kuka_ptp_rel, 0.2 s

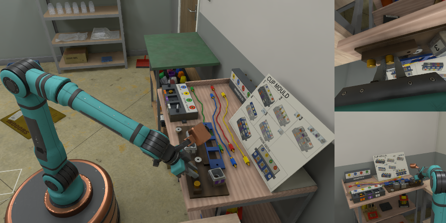R joints 16 -1 112 32 34 -46, 749 -124 913, 66 12 -74, -17 99 1, 22. Camera 706 -725 1671, -8 79 -61, 99 10 0

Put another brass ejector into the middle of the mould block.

PTP_REL {A1 -0.28, A2 -0.79, A3 -2.24, A4 -2.33, A5 2.50, A6 2.97}
GRIP(0.0)
